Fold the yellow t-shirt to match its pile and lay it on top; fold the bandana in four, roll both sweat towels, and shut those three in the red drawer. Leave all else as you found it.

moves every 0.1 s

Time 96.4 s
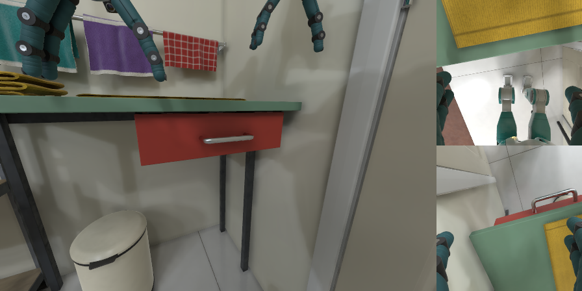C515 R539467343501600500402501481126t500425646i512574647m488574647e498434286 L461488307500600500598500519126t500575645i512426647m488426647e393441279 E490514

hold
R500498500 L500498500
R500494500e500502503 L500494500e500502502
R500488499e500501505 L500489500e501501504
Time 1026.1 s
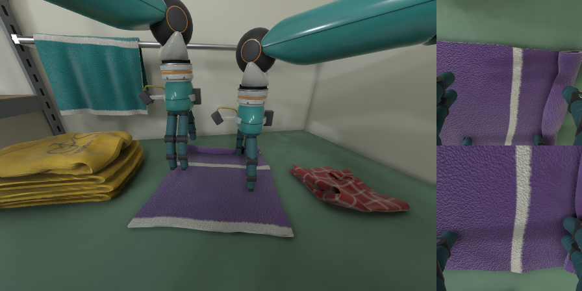C525 R520550331500600504504496600125t500428646i512570647m488570647e580478288 L481538332500600504504496600124t500571645i512430646m488430646e424462285 E500524

hold
Rt500501500
hold
R500501498t500506500i500493500m500493500 Lt500493500i500507500m500507500
R500499495t500512500i500488500m500488500 Lt500487500i500513500m500512500
R500498492t500512500i500488500m500488500 L500499500i500512500m500512500
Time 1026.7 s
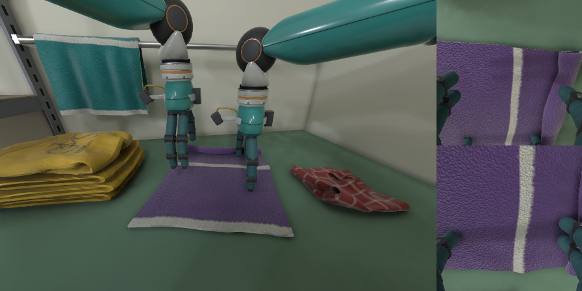C525 R520549330500600503504497600112t500434646i512563647m488563647e581478288 L481538332500600504504496600110t500564646i512437647m488437647e424462285 E500524

R500498491t500509500i500489500m500489500 Lt500492500i500512500m500512500
R500497492t500506500i500488500m500489500 Lt500495500i500512500m500512500
R500494495t500505500i500488500m500489500 L500499500t500496500i500512500m500512500
R500490498t500506500i500489500m500489500 Lt500494500i500512500m500512500
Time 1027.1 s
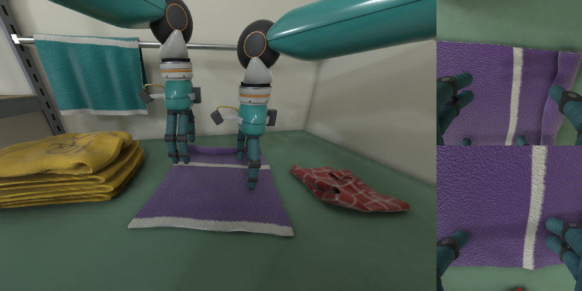C525 R520548327500600504504496600088t500444646i512548647m488549647e583477287 L481537332500600504504496600086t500555646i512452646m488452647e424462285 E500524

R500489500t500508500i500488500m500488500 L500499500t500492500i500512500m500512500
R500490501t500509500i500488500m500488500 L500499500t500491500i500512500m500512500
R500490501t500509500i500488500m500488500e499491501 Lt500491500i500512500m500512500
R500490501t500509500i500488500m500488500 Lt500491500i500512500m500512500
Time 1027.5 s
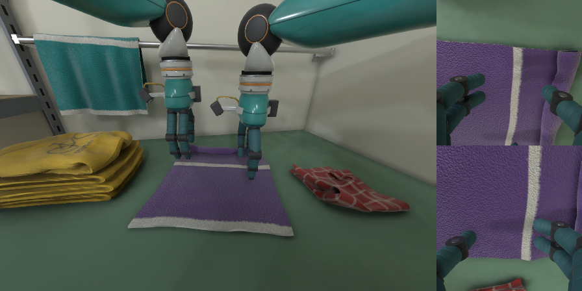C525 R520543327500600504504496600064t500454646i512534647m488535647e583474287 L481537332500600504504496600062t500546646i512466647m488466647e424462285 E500524

R500490501t500509500i500488500m500488500 L500499500t500491500i500512500m500512500
R500491502t500511500i500488500m500487500 L501499501t500489500i500512500m500512500
R500492504501500500500t500512500i500488500m500487500 L501499502501500500500t500488500i500512500m500512500
R501494507t500512500i500494500m500494500 L501499504502500500500t500488500i500505500m500505500
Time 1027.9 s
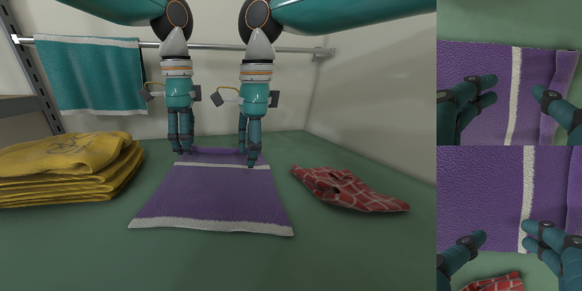C525 R519539328500600505504495600037t500467646i512520647m488520647e583472288 L482537332500600504504496600035t500533646i512480647m488480647e424462285 E500524

R501497509502500500500t500513500i500495500m500495500 L502499506502500500500t500487500i500505500m500505500
R501499510t500513500 L503499508502500500500t500487500i500502500
R501500510502500499500t500503499i500496499m500495499 L503500508t500497499i500504499m500504499
R501499511t500503500i500499500m500498500 L502500509501500500500t500497500i500501500m500501500
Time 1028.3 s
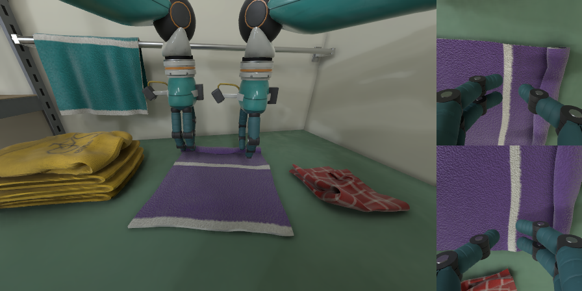C525 R520538332500600507504493600018t500480646i512515647m488515647e582471288 L483536335500600507504493600017t500519646i512485647m488485647e426462286 E500524

R501500510501500500500t500504499i500498499m500498499 L502500508501500500500t500496499i500502500m500502500
R501500510501500500500t500508498i500496499m500496499 L502500508501500500500t500492498i500504499m500504499
R501500510501500500500t500503500i500501500m500501500 L503500509502500500500t500498500i500499500m500499500
R501499511502500500500 L502500509
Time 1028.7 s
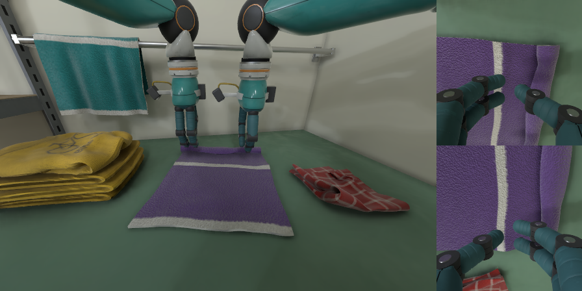C525 R520538337501600508504492600010t500485645i512513646m488513646e580472288 L484536339500600509504491600010t500514645i512487646m488488646e429463286 E500524

R501500511 L502500509
R501500510501500500500 L502500509501500500500
R501500510501500500500 L502500509
R500499511 L503499509502500500500
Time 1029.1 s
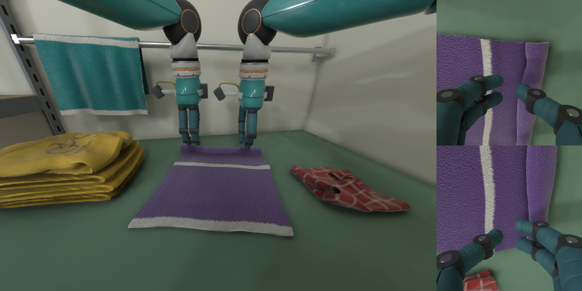C525 R521538341501599510504490599014t500484646i512515646m488515646e578472289 L484536343500599510504490599014t500516646i512485646m488485647e431464287 E500524

R500500511502500500500 L503500509
R501500510 L502500509e507499501
R502500510 L501500509501500500500e506499501
R501499510501500500500 L502500509502500500500e506500500
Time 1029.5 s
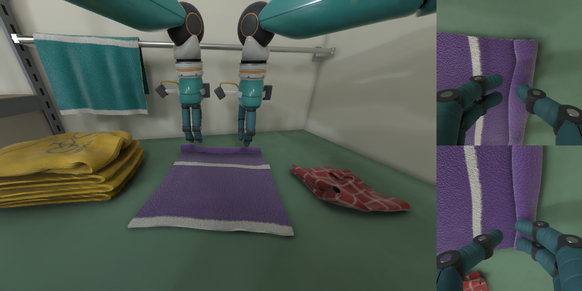C525 R521538346501599512504488599014t500484646i512515646m488515646e576472289 L485536347500599512504488599014t500516646i512485646m488485647e435464288 E500524

R500499511502500500500 L501499510502500500500
R500500511503500500500 L501500510502500500500
R501502510502500500500 L501502509502500500500
R501501510502500500500 L501501510502500500500
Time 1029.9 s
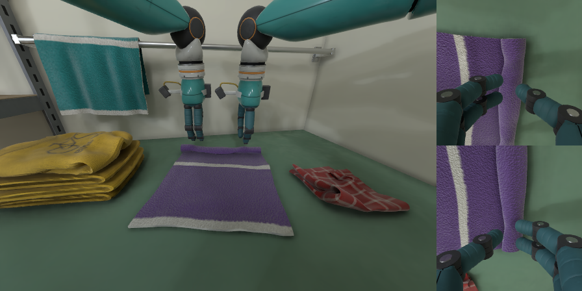C525 R522538351501599515504485599014t500484646i512515646m488515646e574473289 L486536352500599515504485599014t500516646i512485646m488485647e438465288 E500524

R500500510502500500500 L500500510502500499500
R500501510502500500500 L500501509502500499500
R500501510503500500500 L500502510503500500500
R500502510 L501503510
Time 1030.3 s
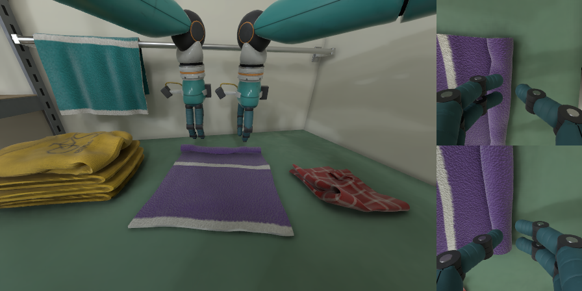C525 R522538355501598518504482598014t500484646i512515646m488515646e571473290 L486536356501598518504482598014t500516646i512485646m488485647e440467288 E500524

R501503510502500500500 L500503510502500500500
R500503510503499500500 L500503510503500500500
R500503510503500500500 L500503510503500500500
R500504509502500500500 L501504509502500500500
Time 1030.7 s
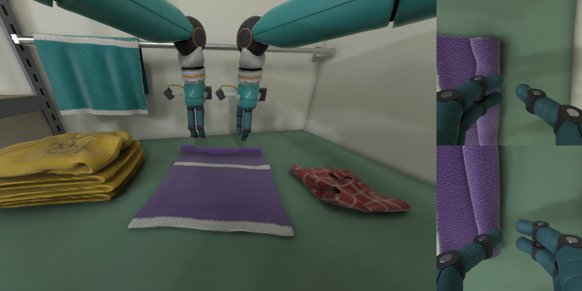C525 R522539360501598521504479598014t500484646i512515646m488515646e569474290 L486537361501598522504478598014t500516646i512485646m488485647e443469288 E500524

R500504508502500500500 L501504509502500500500
R500503507503500500500 L501503508503500500500
R501502504 L500502505
L500501501
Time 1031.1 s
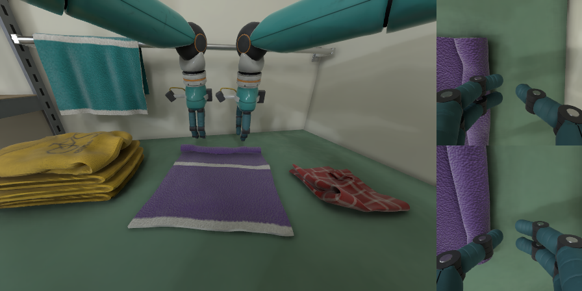C525 R522541362500597524504476597014t500484646i512515646m488515646e567476290 L486539364501597525504475597014t500516646i512485646m488485647e445471288 E500524

hold
R500500500
R500501499 L500501499
R500504498 L500504498
R500506497 L500506496
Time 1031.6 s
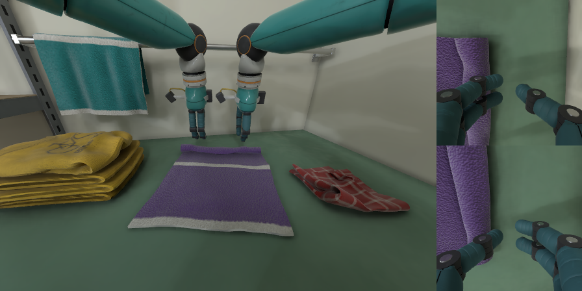C525 R522541362501597524504476597014t500484646i512515646m488515646e568476290 L486539363501597525504475597014t500516646i512485646m488485647e445471288 E500524

R499507496e501499500 L500507495
R499506496e502499500 L499506496
R500505496499500500500 L499506496499500500500
R500507494498500500500 L500507495
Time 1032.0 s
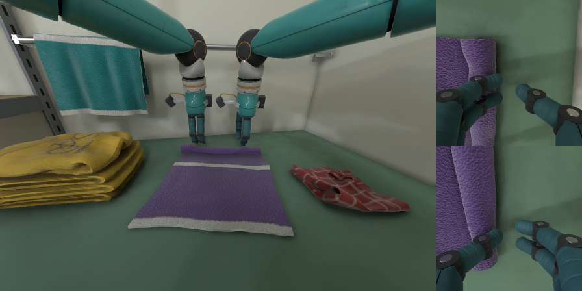C524 R522544360501597524504476597014t500484646i512515646m488515646e569476290 L486542361501597524504476597014t500516646i512485646m488485647e443472288 E500524

R499505494498500500500 L501505494498500500500
R500504494498500500500 L499504494498500500500
R500504493497500500500 L499503494497500500500
R500503493497500500500 L500502493497500500500
